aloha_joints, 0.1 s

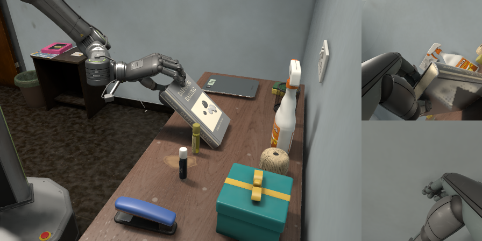R joints 12 6 121 -15 -50 102, 703 -277 309, 88 45 -14, 46 -89 3, 114, tips 18 -13 147, 25 124 148, 5 125 149, -15 125 145, -33 123 122. L joints -16 37 119 -50 -80 63, 404 692 158, 12 79 -60, -48 -48 -73, 25, tips 18 -34 148, 24 -77 149, 5 -78 148, -14 -78 145, -33 -75 130. Torso joints 812. Camera 1205 331 574, -77 36 -53, 43 90 0
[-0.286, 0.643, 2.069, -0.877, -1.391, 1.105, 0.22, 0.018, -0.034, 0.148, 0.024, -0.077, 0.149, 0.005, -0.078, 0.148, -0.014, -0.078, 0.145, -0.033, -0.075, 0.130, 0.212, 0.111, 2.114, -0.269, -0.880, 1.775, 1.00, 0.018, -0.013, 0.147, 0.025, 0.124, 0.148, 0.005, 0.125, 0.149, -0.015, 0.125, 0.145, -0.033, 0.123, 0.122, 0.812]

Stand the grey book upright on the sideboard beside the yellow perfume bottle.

[-0.198, 0.864, 2.100, -0.477, -1.562, 1.005, 0.09, 0.023, -0.079, 0.127, 0.024, -0.053, 0.139, 0.006, -0.065, 0.144, -0.015, -0.071, 0.143, -0.033, -0.075, 0.130, 0.211, 0.112, 2.115, -0.268, -0.881, 1.776, 1.00, 0.018, -0.013, 0.147, 0.025, 0.124, 0.148, 0.005, 0.125, 0.149, -0.015, 0.125, 0.145, -0.033, 0.123, 0.122, 0.813]
